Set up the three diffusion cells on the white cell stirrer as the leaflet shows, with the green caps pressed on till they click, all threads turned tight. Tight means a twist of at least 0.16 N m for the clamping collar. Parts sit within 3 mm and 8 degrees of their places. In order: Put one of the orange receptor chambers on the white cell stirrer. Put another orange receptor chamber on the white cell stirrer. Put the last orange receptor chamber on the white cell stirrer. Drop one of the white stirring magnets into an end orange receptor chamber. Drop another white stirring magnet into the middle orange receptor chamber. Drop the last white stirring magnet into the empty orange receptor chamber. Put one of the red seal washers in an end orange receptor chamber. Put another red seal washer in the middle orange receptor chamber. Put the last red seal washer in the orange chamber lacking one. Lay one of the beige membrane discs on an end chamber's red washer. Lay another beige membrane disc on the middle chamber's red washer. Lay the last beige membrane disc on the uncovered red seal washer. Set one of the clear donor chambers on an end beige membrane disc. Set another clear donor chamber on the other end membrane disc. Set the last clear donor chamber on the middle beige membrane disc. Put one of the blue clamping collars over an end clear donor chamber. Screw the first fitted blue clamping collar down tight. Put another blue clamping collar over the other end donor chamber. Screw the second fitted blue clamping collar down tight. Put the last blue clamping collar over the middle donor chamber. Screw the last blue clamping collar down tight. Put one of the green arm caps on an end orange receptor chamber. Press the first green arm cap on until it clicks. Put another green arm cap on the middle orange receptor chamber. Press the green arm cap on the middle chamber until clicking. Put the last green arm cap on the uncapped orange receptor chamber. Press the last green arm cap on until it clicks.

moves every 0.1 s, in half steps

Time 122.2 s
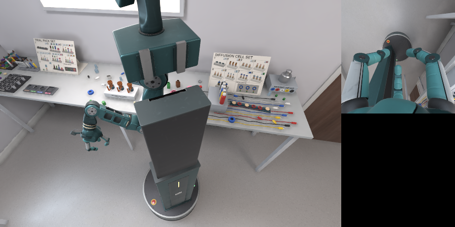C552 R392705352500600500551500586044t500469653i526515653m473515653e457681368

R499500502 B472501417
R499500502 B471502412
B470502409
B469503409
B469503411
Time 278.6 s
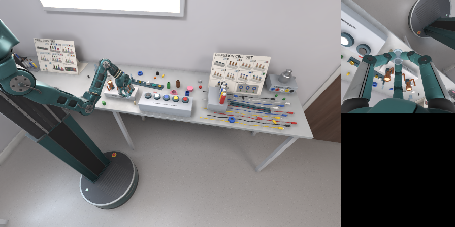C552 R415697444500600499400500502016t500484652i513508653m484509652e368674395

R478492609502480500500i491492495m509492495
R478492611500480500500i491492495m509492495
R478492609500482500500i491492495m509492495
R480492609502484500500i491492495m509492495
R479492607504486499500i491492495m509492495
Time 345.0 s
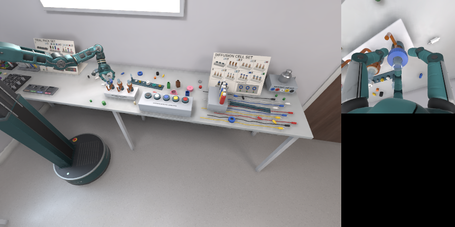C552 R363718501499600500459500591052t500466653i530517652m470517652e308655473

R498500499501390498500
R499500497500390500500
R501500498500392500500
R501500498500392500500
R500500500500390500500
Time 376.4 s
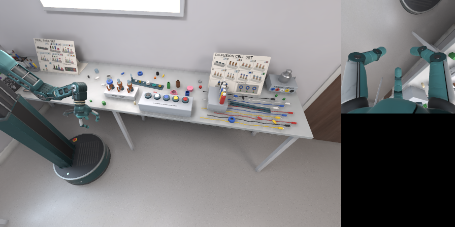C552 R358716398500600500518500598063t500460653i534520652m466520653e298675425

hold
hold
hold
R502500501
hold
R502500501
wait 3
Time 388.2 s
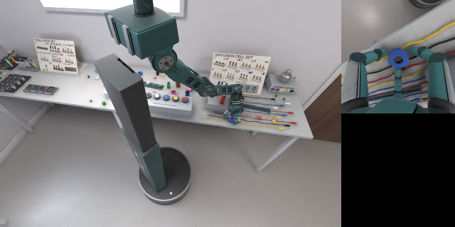C552 R599746421500600499465501594057t500464653i533519652m468518653e537661416

Rt500506500i496498500m505497500
Rt500506500i496498500m505497500
Rt500506500i496498500m505497500
Rt500506499i496498500m502499500
Rt500501499i499499500m500500499
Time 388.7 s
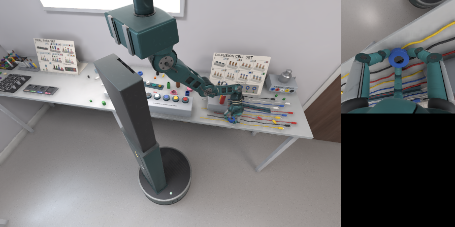C552 R599746421500600499465501594045t500471653i528516653m473516653e537661416

Rt500505498i495497498m507496497
Rt500510496i490494496m513493495
Rt500513495i486492494m516491494
hold
Rt500512496i487493495
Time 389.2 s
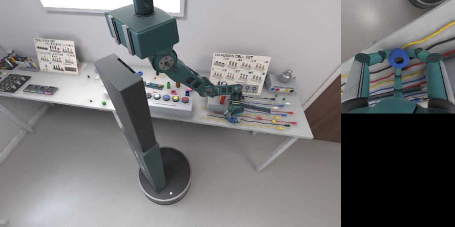C552 R599746421500600499465501594042t500472652i527515652m474515652e537661416

hold
hold
R500472500
R500442500
R500416500
R500402500
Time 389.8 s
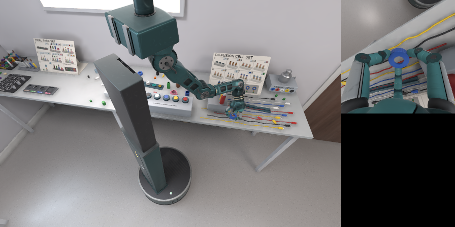C552 R599733421501600499465501594042t500472652i527515652m474515652e533665414

R500386500500494500500
R496378500502488499500
R481378507501480494500
R457390515500474493500
R421422528500468493500
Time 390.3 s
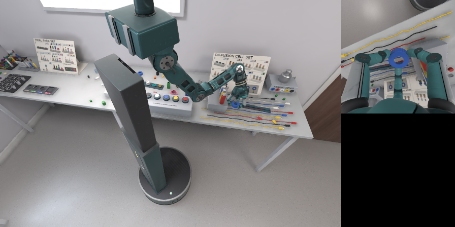C552 R593704423505600501451502587042t500472652i527515652m474515652e527669413

R394456538502464492500
R378482543502460492500
R376492544501456494500
R378496545499452498500
R379496544498450501500
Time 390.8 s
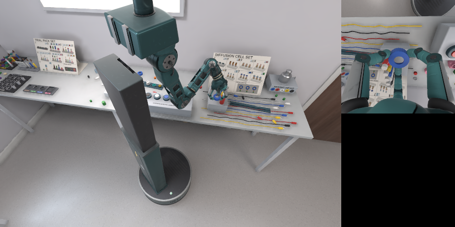C552 R563700435510599504422505563042t500472652i527515652m474515652e503680409

R379496544498448501500
R378496545498444501500
R378496545498438501500
R379496544498436501500
R382496545500434500500
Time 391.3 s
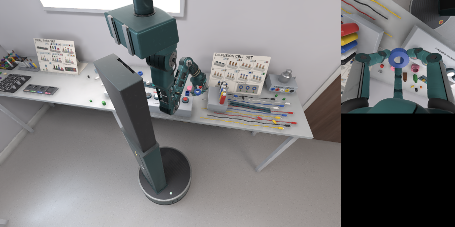C552 R532698446508599507402507516042t500472652i527515652m474515652e487683400

R385496543500434500500
R392496541498434501500
R393496540497434502500
R394496542496434505500
R393496543495434503500
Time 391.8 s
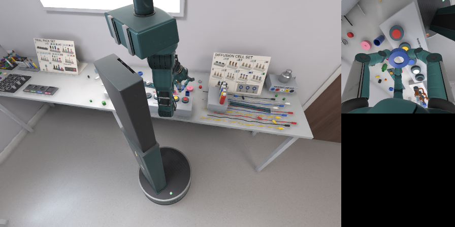C552 R504697456503600507409506459042t500472652i527515652m474515652e483684395

R393496543495434503500
R391496544494434501500
R386496545494434501500
R381496548494434501500i486493495
R379496547494436501500i486494495
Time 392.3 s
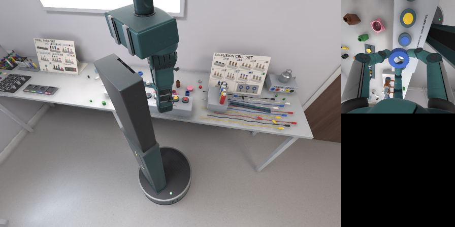C552 R475695467501600502446502416042t500472652i527515652m474515652e481683403

R377496548496438500500i486494495
R376494546497442502500i486494495
R376494546498444501500i486494495
R375494549499448503500i486494495
R376496546501452502500i486494495
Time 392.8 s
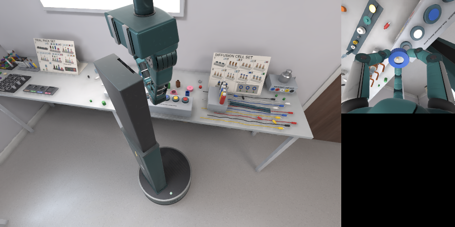C552 R444694479501600499493499400042t500472652i527515652m474515652e470679417

R374494547501454502500i486494495
R376494546501458502500i486494495
R382494545499462503500i486494495
R390498540499466503500i486494495
R406506535502472503500i486494495
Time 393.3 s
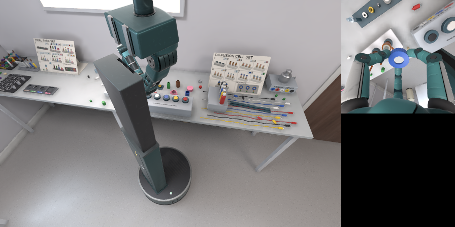C552 R415693489501600499527499404042t500472652i527515652m474515652e455671429

R422514530502478503500i486494495
R447526521501488502500i486494495
R470530512501494502500i486494495
R489522505i486494495
Ri486494495
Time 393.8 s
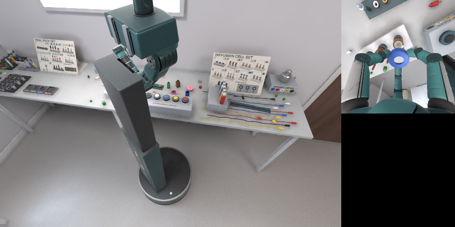C552 R405698493500600500535500406042t500472652i527515652m474515652e451668431

Ri486494495
R500500500i486494495
R498502501500498500500i486494495
R498516501500490500500i486494495
R501530502500482500500i486494495
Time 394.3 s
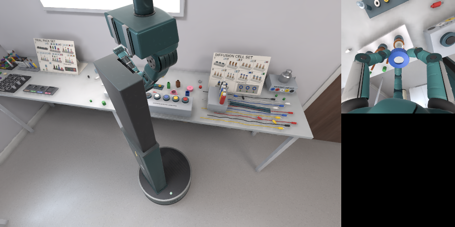C552 R405700493500600500539500408042t500472652i527515652m474515652e451668431

R503546501500480500500i486494495
R501550502500484500500i486494495
R500546500i486494495
R500536500i486494495
R499522498i486494495
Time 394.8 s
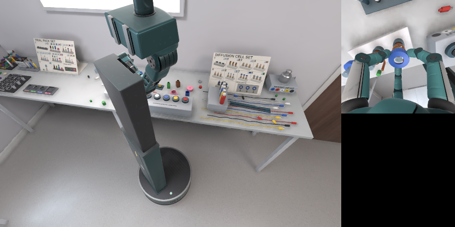C552 R405711494500600500547500412042t500472652i527515652m474515652e454670429

Ri486494495
Ri486494495
Ri486494495
Ri486494495
R500504500i486494495
R500508500i486494495
R502510499i486494495
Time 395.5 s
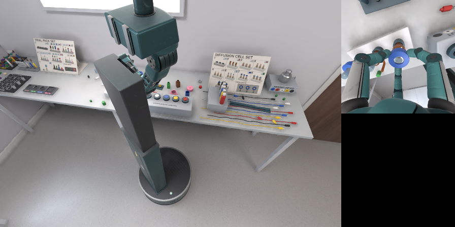C552 R405713494500600500547500412042t500472652i527515652m474515652e454670429

R500510500i486494495
R500512500i486494495
R500512500i485494495
R500510500i485494495
R500510500i485494495
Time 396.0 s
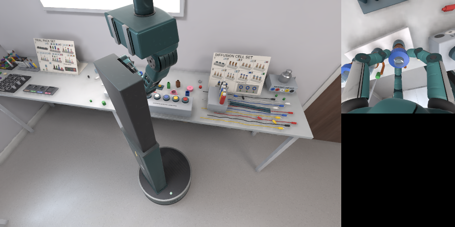C552 R405716494500600500547500412042t500472652i527515652m474515652e455671428

R502510499i485495495
R502512499i485495495
R500512500i485495495
R500510500i485495495
R500506500i485495495
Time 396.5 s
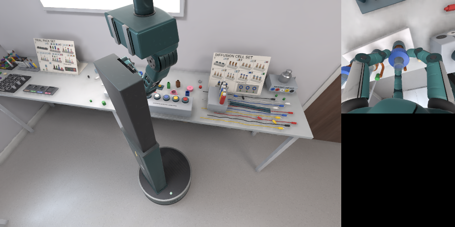C552 R405718494500600500547500412042t500472652i527515652m474515652e455671428

Ri485495495
R500500500i485495495 B500500500
Ri485495495
Ri485495495
Ri485495495
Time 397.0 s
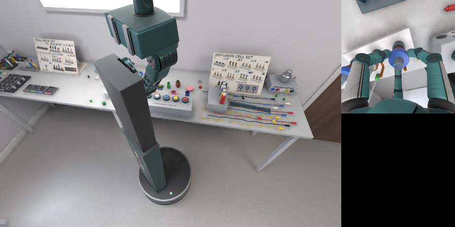C552 R405718494500600500547500412042t500472652i527515652m474515652e455671428

Ri485495495
Ri485495495
R500500500500502500500t500511496i486495495m514491495
R500500500500512500500i486495495
R500500500500530500500i486495496m514492495
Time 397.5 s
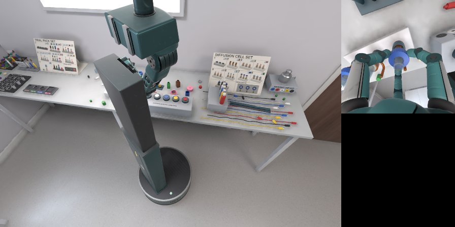C552 R405718494500600500542500409042t500472652i527515652m474515652e455671428

R500502500500560500500t500510497i486495496
R501502502500586500500i487495496m513492495
R499502503500598500500i486495496m513492495
R499502503500602500500i487496496m514492495
R498502501500602500500i487496496
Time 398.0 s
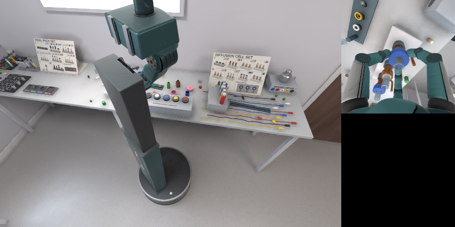C552 R405718494499600500466500406042t500472652i527516652m474515652e447667430

R498502501499604498500i487496496
R500502500499602498500i487495496
R500502500499602498500i487495496m513492495
R500502500500596500500i487496496
R499502503500590500500i487496496m513492495
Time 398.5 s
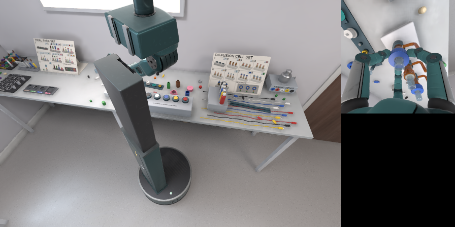C552 R405718494500600500406500466042t500472653i527516652m474515652e436652440

R501500502499566498500i487496496m513492495
Ri487496496m513492495
R500502500498508501500i487496496m513492495
Ri487496496m513492495
Ri487496496m513492495
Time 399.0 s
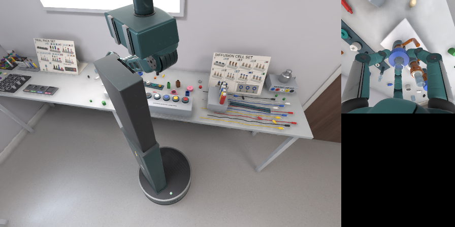C552 R406718494500600500401500487042t500472653i527515652m474515652e432643446

R500502500500500500500i487496496m513492495
Rt500505498i494498498m506496498
R497502499500496500500t500499500i500500501m500500501
R496500498i501500500m499501500
R499502498500494500500t500499500i501501500m499501500
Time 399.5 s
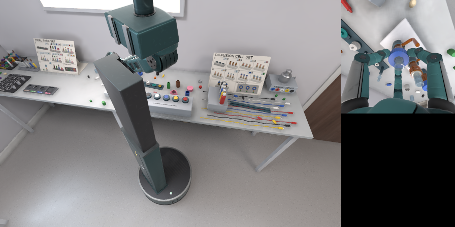C552 R405718493500600500401500485046t500470653i528516652m473516653e432643446

R499502498500494500500t500498500i502501500m498501500
R500502500500494500500t500497500i503502500m497502500
R500500500500472500500t500497500
R500500500500438500500i501500500
R501500497500412500500t500498500i498499500
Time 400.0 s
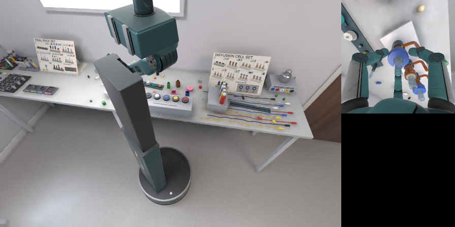C552 R405718494500600500410500456053t500467653i531518652m470518653e435650441

R501498497501402502500i499499500
R502500499500400500500
R502500499500398500500
R501500502500398500500
R503500501500400500500
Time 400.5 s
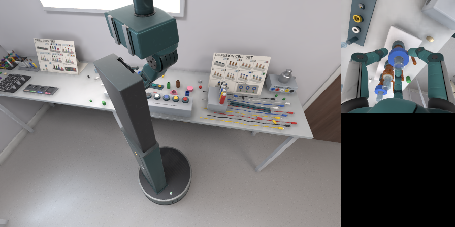C552 R405718493500600499479499402053t500465653i530517652m469518653e446666431

R502500499501400502500
R502500499501400502500
R500500500501420502500
R501500502502458499500
hold
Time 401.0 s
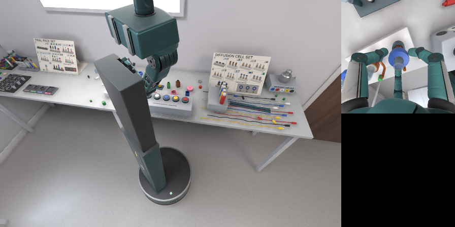C552 R405718494500600500541500409053t500465653i530517652m469518653e454671428

R500500500500500500500
R500500500
Rt500506500i496498501m505497500
R502500499500504500500
R502500499500526500500t500506500i496497500m505497500
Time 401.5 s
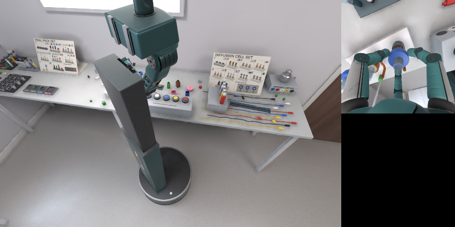C552 R405718493500600500538500407046t500470653i528516653m472516653e454671428

R500502500500562500500t500501499i498499499m502499499
R500502500500590500500t500505498i493496497m506496497
R497500499499602498500t500509497i489494496m511494496
R497500499500604500500t500511497i486492495m514492495
R498500501500604500500t500510496
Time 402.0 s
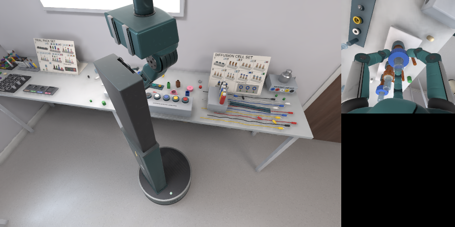C552 R405718493500600500459500409043t500472652i526515652m474515652e446666430

R498500501500604500500
R497500499500604500500
R498498501500600500500t500510497
R498498501499592498500
R498500501498580501500
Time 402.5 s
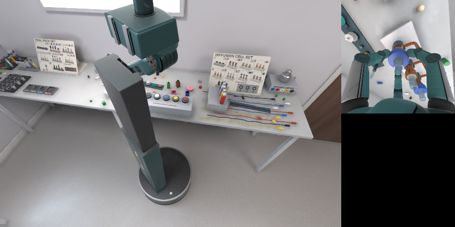C552 R405718493501600500404501472043t500471652i526515652m474515652e435650441

R500498500498550501500
R500498500
hold
hold
Rt500508497i490494496m510494496
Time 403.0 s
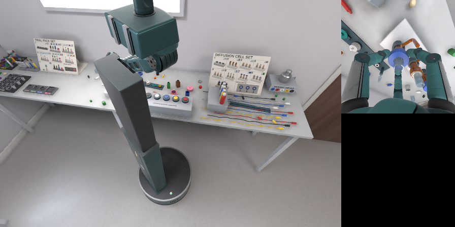C552 R405718493500600500401500487043t500471652i526515652m474515652e432643446

R498500501500498500500t500503499i497498499m503498499
R498500501500496500500t500499500i501500500m499500500
R499500498500494500500t500499500i501501500m499501500
R499500498500494500500t500498500i501501500m499501500
R502500499500490500500t500498500i502501500m498501500
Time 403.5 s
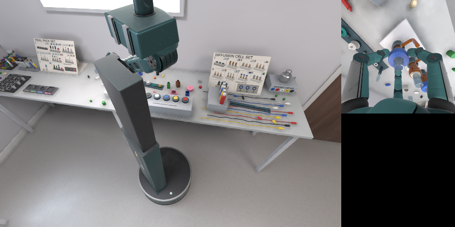C552 R405718493500600500402500483048t500469652i528516653m472516653e432644445

R500500500501460502500t500496500i503501500m497502500
R500502500500426500500t500498500i502501500m498501500
R502500499500406500500t500499500
R502498499500400500500t500499500
R502500496500398500500
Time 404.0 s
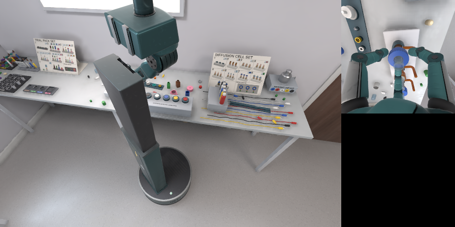C552 R405718493500600499436500423053t500466653i530518653m470517653e440659436

R502500499500398500500
R503500501501400502500
R501500502501400502500
R502502499500400500500
R502500499500404500500
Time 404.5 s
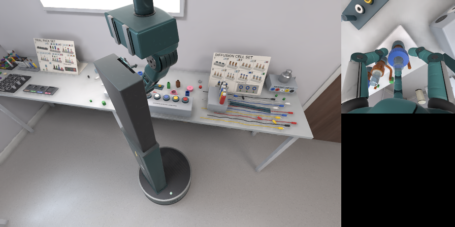C552 R405718493500600499521499402053t500465653i530518653m470517653e452670428

R501500502501436502500
R501500502501472502500
hold
hold
R500500500500502500500t500502500i498499500m503498500
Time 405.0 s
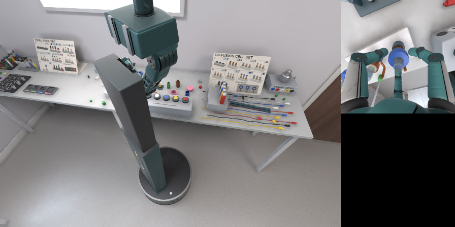C552 R405718494500600500540500409053t500465653i530518653m470517653e455671428

R500500500500510500500t500505500i495497500m505497500
R499500498500544500500t500505500m505497500
R502500499499580498500t500505500i495497500m501499500
R500500500499600498500t500502500i497498499m504498499
R498500501502604499500t500505498i492496497m509495497
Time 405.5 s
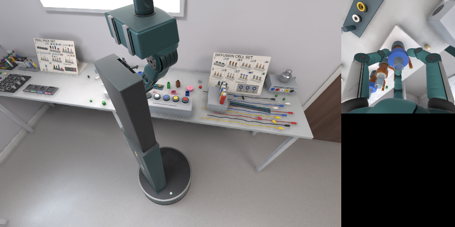C552 R405718493500600499485499401046t500470653i527516653m473516653e450668429

R497500499502604499500t500509496i488493494m514492494
R498500501500604500500t500510496i486492494m514492494
R498498501500602500500
R498498501500602500500
R498498501500596500500i487493495
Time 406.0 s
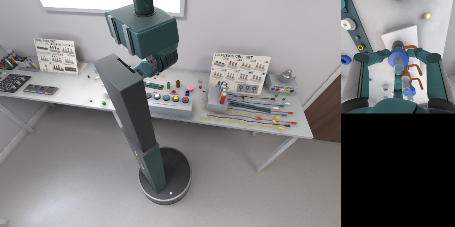C552 R405719493500600500413500451044t500471652i527515652m474515652e438656438

R498498501500588500500
R498498501500566500500
R500498500500534500500
hold
hold
